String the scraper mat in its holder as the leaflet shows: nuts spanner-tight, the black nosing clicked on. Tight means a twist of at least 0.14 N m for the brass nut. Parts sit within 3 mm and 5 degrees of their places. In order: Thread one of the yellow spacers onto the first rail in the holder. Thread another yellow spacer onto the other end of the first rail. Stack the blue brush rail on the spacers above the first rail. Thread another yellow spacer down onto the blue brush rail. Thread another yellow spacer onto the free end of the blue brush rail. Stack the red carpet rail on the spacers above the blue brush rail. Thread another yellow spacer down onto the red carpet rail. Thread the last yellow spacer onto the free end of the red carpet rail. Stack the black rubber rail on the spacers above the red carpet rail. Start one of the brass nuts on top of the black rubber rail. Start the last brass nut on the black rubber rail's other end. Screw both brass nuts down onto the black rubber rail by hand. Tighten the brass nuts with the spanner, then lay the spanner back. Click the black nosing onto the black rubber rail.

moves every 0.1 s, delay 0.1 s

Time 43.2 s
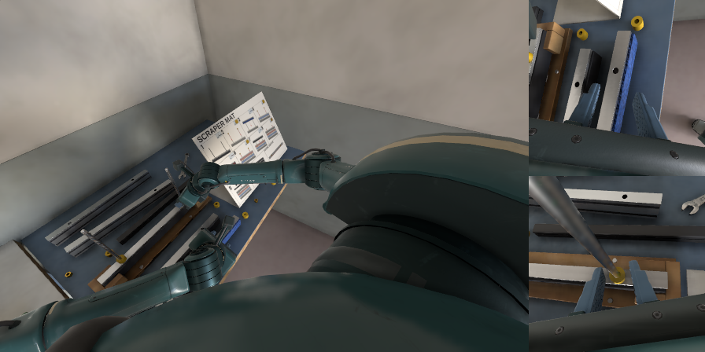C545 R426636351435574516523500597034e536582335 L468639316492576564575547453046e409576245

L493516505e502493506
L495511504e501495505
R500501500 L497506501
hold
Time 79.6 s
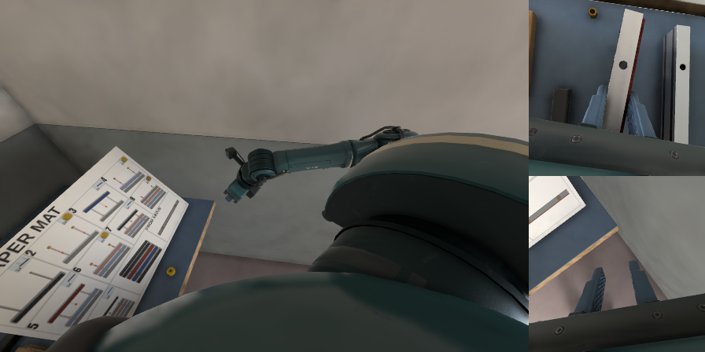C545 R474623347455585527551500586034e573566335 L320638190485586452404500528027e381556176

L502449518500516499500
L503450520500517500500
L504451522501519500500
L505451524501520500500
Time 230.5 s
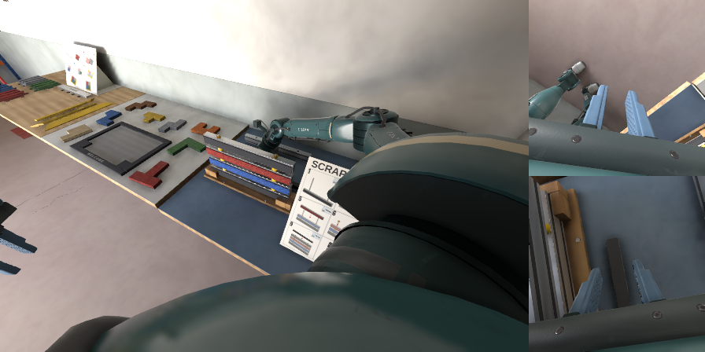C545 R490636406456587524548500587043e563559342 L391590282501600500499500600026e378545208

R523505486
R529506482
R533509480
R533511480500501500500
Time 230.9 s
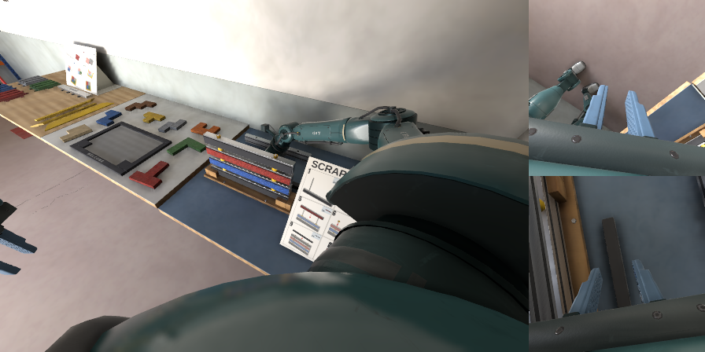C545 R501638400456587524549500587043e574556338 L391590282501600500499500600026e378545208

R530514482
R525516485
R517516489
R511515493
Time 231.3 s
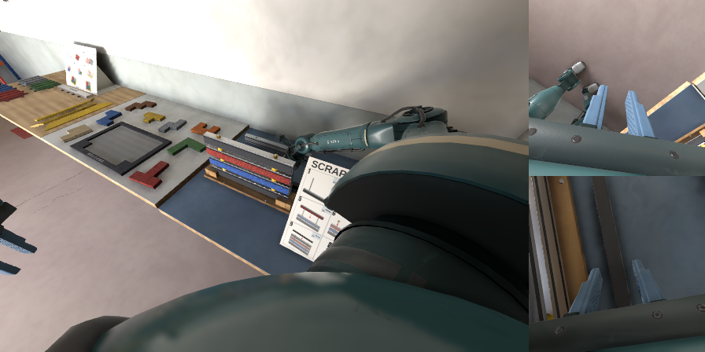C545 R513644393457587525549500587043e581554335 L391590282501600500499500600026e378545208

R506513497
R502509499
R500505499
hold
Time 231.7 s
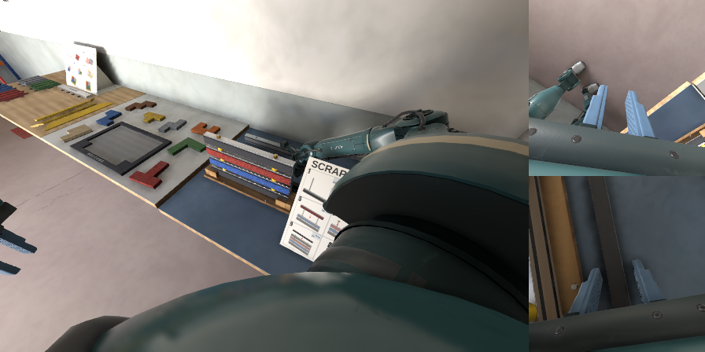C545 R515649391457587525549500587043e581556334 L391590282501600500499500600026e378545208

hold
R500500501500500500460
R500500501500500500460
R500500500500500500460
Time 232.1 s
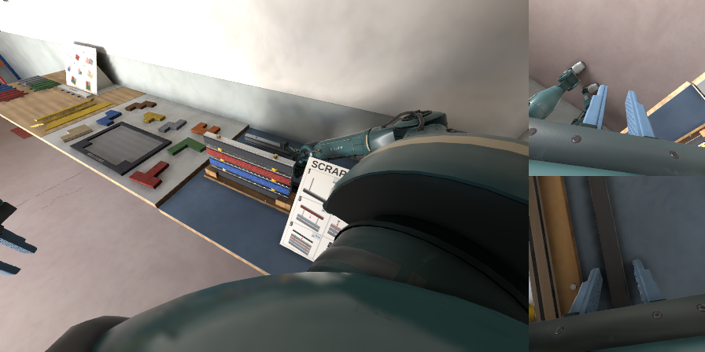C545 R515649391457587525549500587043e581556334 L391590282501600500499500600026e378545208

hold
hold
hold
R500500500500500500462
hold
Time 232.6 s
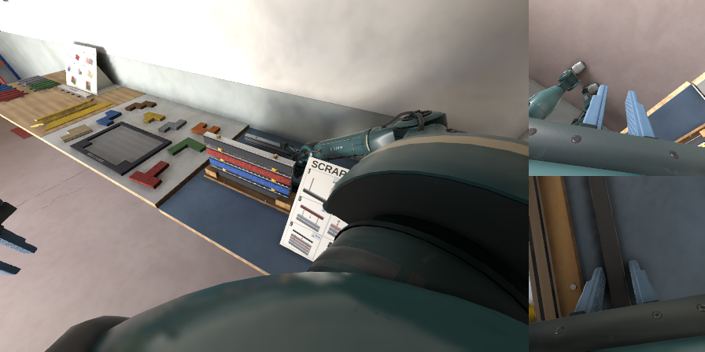C545 R515649391457587525549500587025e581556334 L391590282501600500499500600026e378545208

hold
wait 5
R499500500
hold
hold
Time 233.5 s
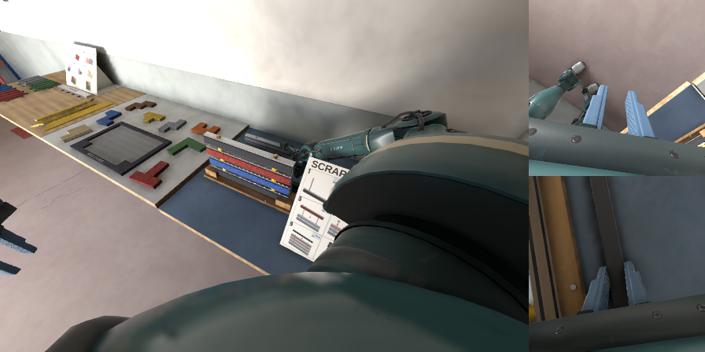C545 R515649391457587525549500587022e581556335 L391590282501600500499500600026e378545208

hold
R500491500
R500482500
R499473501
R497468502
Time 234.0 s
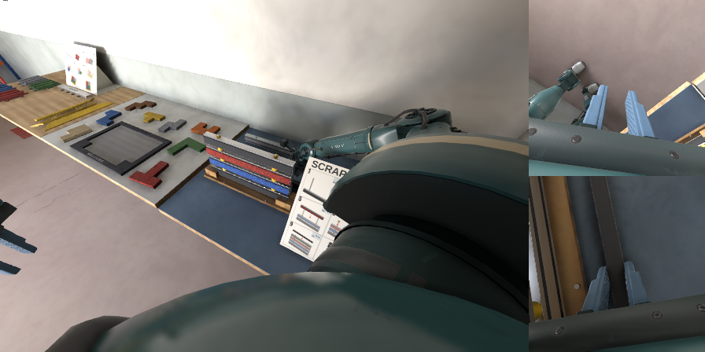C545 R515644391457587525549500587022e583553334 L391590282501600500499500600026e378545208

R492460505
R487454507
R482451507e500488502
R477452506500499500500e496491504
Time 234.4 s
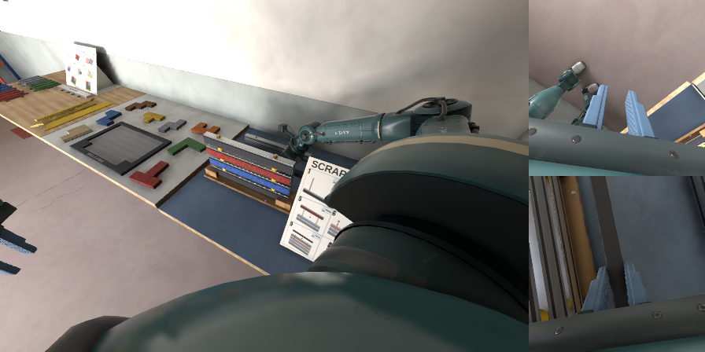C545 R511626394457587525549500587022e585547333 L391590282501600500499500600026e378545208

R474454503e493494506
R473456499e493493506
R471456494500499501500e492494506
R469458490
